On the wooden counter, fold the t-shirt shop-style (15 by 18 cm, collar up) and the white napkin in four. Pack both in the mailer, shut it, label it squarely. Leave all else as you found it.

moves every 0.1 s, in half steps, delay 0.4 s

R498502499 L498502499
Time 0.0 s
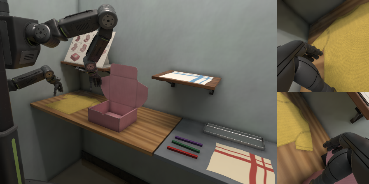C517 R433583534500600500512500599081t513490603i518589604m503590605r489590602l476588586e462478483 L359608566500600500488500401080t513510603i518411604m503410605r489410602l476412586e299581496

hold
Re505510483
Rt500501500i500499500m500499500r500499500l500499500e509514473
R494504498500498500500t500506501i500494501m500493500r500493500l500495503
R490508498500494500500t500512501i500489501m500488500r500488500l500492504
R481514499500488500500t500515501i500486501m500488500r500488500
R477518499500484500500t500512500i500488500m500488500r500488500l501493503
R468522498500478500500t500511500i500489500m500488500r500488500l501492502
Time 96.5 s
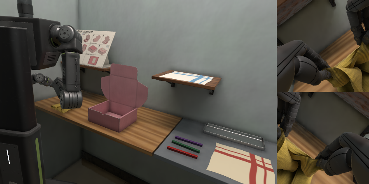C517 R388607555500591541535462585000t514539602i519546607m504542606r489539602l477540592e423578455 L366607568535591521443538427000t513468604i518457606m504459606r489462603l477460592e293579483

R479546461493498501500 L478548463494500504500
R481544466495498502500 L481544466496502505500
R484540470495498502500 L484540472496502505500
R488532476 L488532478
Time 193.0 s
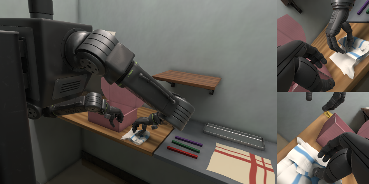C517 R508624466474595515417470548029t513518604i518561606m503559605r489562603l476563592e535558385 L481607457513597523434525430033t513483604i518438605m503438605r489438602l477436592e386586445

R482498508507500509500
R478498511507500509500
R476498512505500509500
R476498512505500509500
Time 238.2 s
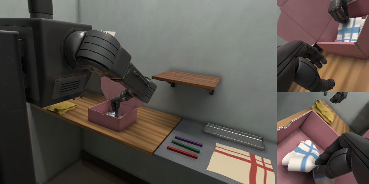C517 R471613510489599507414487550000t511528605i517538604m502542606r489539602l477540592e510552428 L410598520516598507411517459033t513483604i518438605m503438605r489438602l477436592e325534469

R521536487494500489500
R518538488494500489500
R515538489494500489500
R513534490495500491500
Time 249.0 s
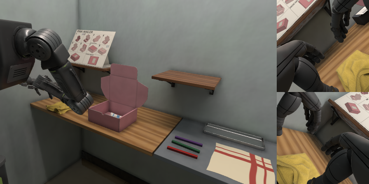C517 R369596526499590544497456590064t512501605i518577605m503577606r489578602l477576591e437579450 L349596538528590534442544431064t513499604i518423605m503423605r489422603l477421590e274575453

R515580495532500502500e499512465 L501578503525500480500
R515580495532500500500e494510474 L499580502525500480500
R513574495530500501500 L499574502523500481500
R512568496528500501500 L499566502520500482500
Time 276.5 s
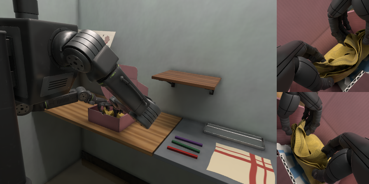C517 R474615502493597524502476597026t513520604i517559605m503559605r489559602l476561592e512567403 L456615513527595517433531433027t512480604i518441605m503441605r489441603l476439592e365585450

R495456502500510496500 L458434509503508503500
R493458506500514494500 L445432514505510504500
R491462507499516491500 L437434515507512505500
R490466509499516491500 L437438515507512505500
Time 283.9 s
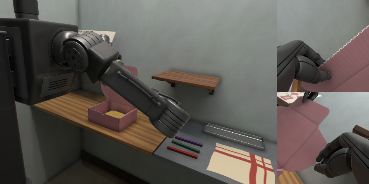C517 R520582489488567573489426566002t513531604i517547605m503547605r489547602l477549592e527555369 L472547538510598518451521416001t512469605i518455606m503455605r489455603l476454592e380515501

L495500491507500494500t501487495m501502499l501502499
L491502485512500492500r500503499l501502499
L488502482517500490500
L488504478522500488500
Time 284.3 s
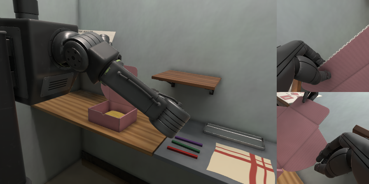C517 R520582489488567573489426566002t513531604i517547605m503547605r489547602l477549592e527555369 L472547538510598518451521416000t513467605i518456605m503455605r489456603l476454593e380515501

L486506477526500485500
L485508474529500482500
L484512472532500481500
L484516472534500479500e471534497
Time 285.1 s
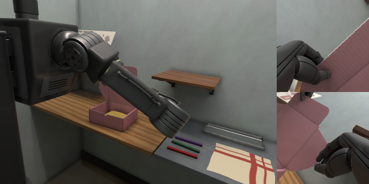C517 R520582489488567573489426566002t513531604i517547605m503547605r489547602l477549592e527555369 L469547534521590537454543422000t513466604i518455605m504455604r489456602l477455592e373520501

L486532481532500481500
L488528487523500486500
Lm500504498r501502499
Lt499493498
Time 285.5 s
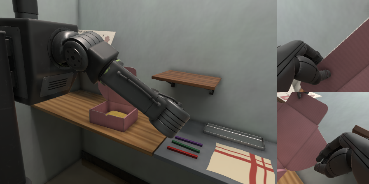C517 R520582488488567573489426566002t513531604i517547605m503547605r489547602l477549592e527555370 L467549530531579553460561432000t513465604i518453605m504455605r489456602l477454592e369525501

hold
hold
L497514507500498500500
hold
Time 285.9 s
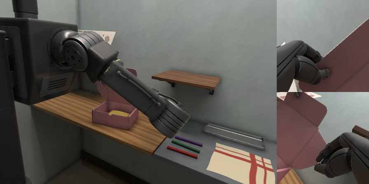C517 R520582488488567573489425566002t513531604i517547605m503547605r489547602l477549592e527555370 L466550528537568563466574442000t514464603i518452606m504454605r489457602l477456592e367531499

hold
R493504501497494497500t500497500i500504500m500503500r500504500l500503500
R488506504494488493500t500491500i500509500m500509500r500508500l500509500
R483510504492482488500t500486500i500514500m500514500r500509500l499513500
R481512505489476485500r500511500l500511500 Lt498494497m500505497
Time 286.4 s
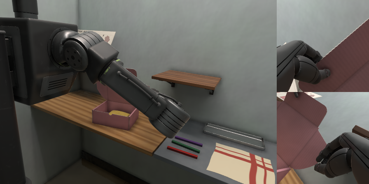C517 R520582488488567573489425566002t513531604i517547605m503547605r489547602l477549592e527555370 L466550527538567564466575443000t514464603i518452606m504454605r490456602l477456592e367532499

R475514507486472481500r500508500
R472518506486468477500
R469520507485466474500m500501500 Lt498495499i499512496m500505498
R469522507486464471500
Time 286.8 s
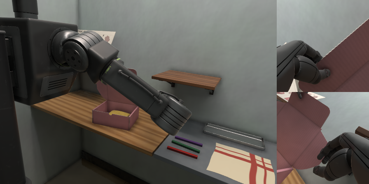C517 R519582489486569571484427567019t513524604i518555605m503555605r489554602l476557592e528553371 L466550528538566564466575443000t514464603i518452606m504454605r490456602l477456592e367532499

R468524509487462469500
R468524509489462468500 Lt498494498i498509497l499501500
R466526510490462466500
R468526509493464465500 Li499511496
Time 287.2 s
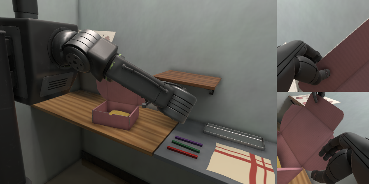C517 R515585489483575564466435567031t513517604i518561605m503561605r489562602l476563592e533546376 L466551528538566564466575443000t514464603i518452606m503455604r490457602l477456592e367532499

R469528511497466466500 Li499512495l501502499
R471528512498468467500
R474528511503470467500 Li499510496
R474528511505470467500
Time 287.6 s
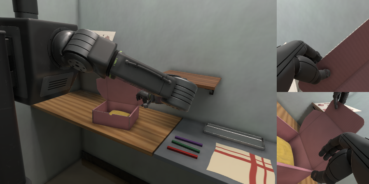C517 R510588490485581556443446562032t513517604i518561605m503562605r489562602l477563592e535540384 L466551528538566564466575443000t513464603i517452606m503455605r490457602l477456592e367532499

R478528512508472464500 Li500511496
R477528514511470463500
R477530514514472465500
R477532514516472466500
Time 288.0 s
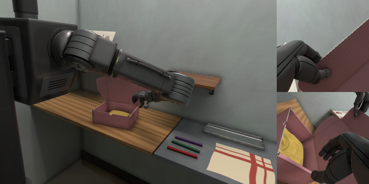C517 R506593492490584553424459550032t513517604i518561605m503562605r489562602l477563592e535538390 L466551528538566564466575443000t513464603i517452606m503455605r490457602l477456592e367532499

R481534514517476470500
R484534513517478475500
R487536512515484480500
R489538511510488487500
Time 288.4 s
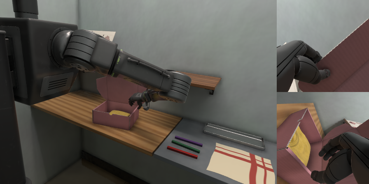C517 R503597494497583556411473536032t513517604i518561605m503562605r489562602l477563592e534539395 L466551528538566564466575443000t513464603i518452606m503455605r490457602l477456592e367532499

R495542513507494492500
R498548514
R502552516
R504554517
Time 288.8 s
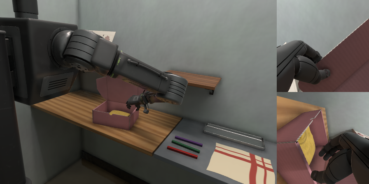C517 R500602496501577563404484522032t513517604i518561605m503562605r489562602l477563592e532542398 L466551528538566564466575443000t513464603i518452606m503455605r490457602l477456592e367532499

R503550514
R501540513
hold
R500514504
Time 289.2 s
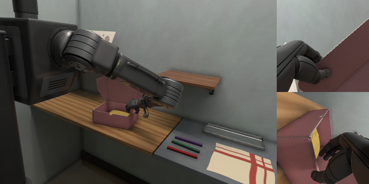C517 R500608498502575566403486519032t513517604i518561605m503562605r489562602l477563592e529547400 L466551528538566564466575443000t513464603i518452606m503455605r490457602l477456592e367532499

R499506502 Lt497494498m501506497l500501500
hold
hold
hold
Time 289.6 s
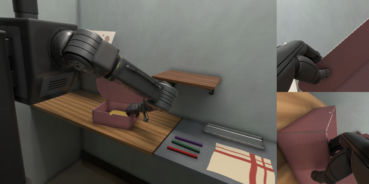C517 R501615500502575566403486519032t513517604i518561605m503562605r489562602l477563592e525551403 L466551528538566564466575443000t513464603i518452606m503455605r490457602l477456592e367532499

hold
R499502502
R498502504
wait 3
Rt500503500i500498500m500497500r500497500l500498500 Lt497492497i499513495l501502499
Rt500505500i500496500m500494500r500494500l500496500 Lt498490496i499515494m500507496l502502499
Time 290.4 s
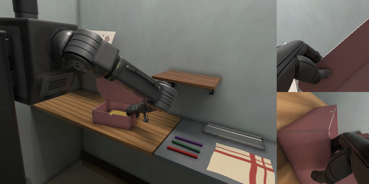C517 R501615500502575566403486519032t513517604i518561605m503562605r489562602l477563592e525552403 L466551528538566564466575443000t513464603i518452606m504455605r490457602l477456592e367532499

Rl500495500 Lm500508496
Rt500504500i500496500m500494499r500494500l500495500 Lt498489496
Rt500504500i500497500m500494499r500494500l500495500
Rt500504500i500496500m500495500r500494500l501494500
Rt500504500i500496500m500496500r500494500l501494500
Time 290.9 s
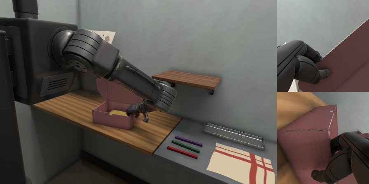C517 R501615501502575566403486519027t513519604i517559605m503559606r489559602l476561592e525552404 L466551528538566564466575443000t513464603i518452606m504455605r490457602l477457592e367532499

Rt500504500i500496500m500496500r500494500l500494500
Rt500504500i500496500m500495500r500494500l500494500
Rt500502500i500496500m500496500r500499499l500494500
Rt500499500i500496500m500495500l500495500
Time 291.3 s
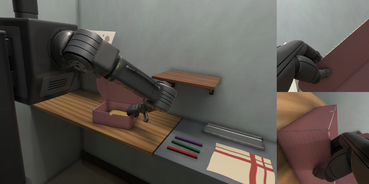C517 R501615501502575566403486519016t513524604i517555605m503552605r489551602l477555592e525552404 L466551528538566564466575443000t513464603i518452606m503455604r490457602l478457592e367532499

Ri500496501m500501500
Ri500496500 Lt497490496r500503499l500501499
Ri500494500m500501499
Rt500507499i500497499m500497499l500498500
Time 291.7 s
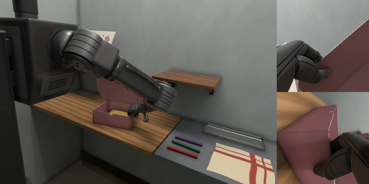C517 R501615501502575566403486519009t513526605i517550605m503547605r489547603l477547592e525552404 L466551528538566564466575443000t513464604i518452606m503455604r490457602l478457592e367532499

Rt501514496i500494497m500494498r501499500
Rt502520493i499490495m501493498r501498499
Rt502520492i499490494
Rt502520493i499489495m501492497r500497499l500498500
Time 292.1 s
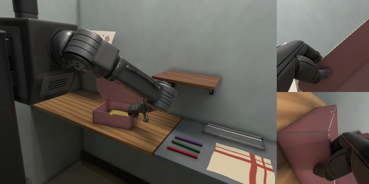C517 R501615501502575566403486519009t513525605i518546606m503548605r489548602l477544592e525552404 L466551528538566564466575443000t513464603i518452606m503455604r489457602l477457591e367532499

Rr500498499
hold
hold
hold
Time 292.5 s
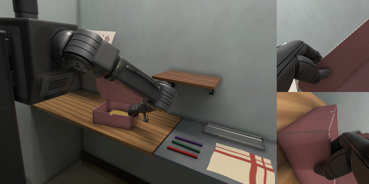C517 R501615501502575566403486519005t513529604i517546605m504546606r490548602l476542592e525552404 L466551528538566564466575443000t513464603i518452606m503455604r489457602l477456591e367532499

Lt497490495m501508495r501504498l499500500
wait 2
L497512503
hold
R498502499
R493502495500502500500
R489502491500506500500
R481502484498510499500 L498512506500500500500
R475502477500514500500t503519493m500491496
R470500473500518500500 L498512506503500499500
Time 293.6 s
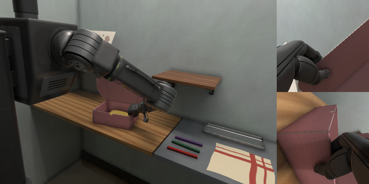C517 R501615501502575566403486519005t513529604i518546605m504546606r490548602l476540592e525552404 L466551528538566564467575443000t513464603i518453606m503455604r490457601l476456591e367532499

R465500469500520500500 L498514504t498489496r501503499l502501500
R464500466499520502500
R464502466500518500500 L501514503502498501500
R465502469499518502500t503520492i499491496
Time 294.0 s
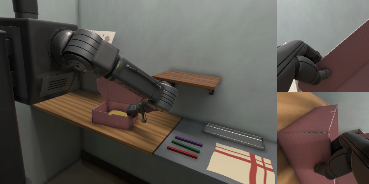C517 R499615499506575566404487523005t513528605i518545605m504546606r490548602l476540592e526551402 L466551528538566565467575443000t513464603i518453606m503455604r490457602l476456591e366532499

R471500471500516500500 L502514501502498501500
R475500477499514502500 Li499511495r500505497
R484502481
R490502487 L502512501500500500500
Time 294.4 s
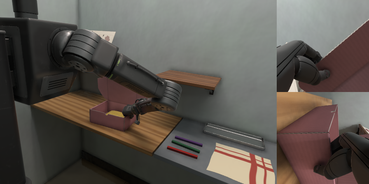C517 R494615494513575565407487533005t513528605i518545605m504545606r490547602l476540592e529547399 L465551528539565565467576444000t512465603i518454605m503455604r490456603l476454592e366532499

R493502491500502500500 Li498510496m501507497r501506497l503505498
hold
hold
R499500497m500491495 L499510502
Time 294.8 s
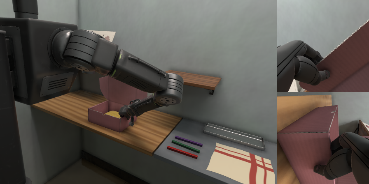C517 R491615491518575563410487541004t513528604i517545605m504546606r490547602l476540592e531542401 L466551528539564566467577445000t512465603i518455605m503455604r489455603l475453593e366533499

hold
hold
L498514499505496498500
L497520497511496494500e501528492
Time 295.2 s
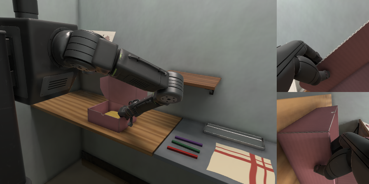C517 R490615490518575563410487541004t513529604i517546605m504546606r490547602l476540592e532541401 L466551528540564566467577445000t512466603i517455605m504455604r489455603l475454592e366533499

L495526491517498490500t501487495m499507496l504504498e498550484
L493530491522498488500e495566476
L495534491525498486500e494574472
L495534496528498485500i501509496l502502499e498574467
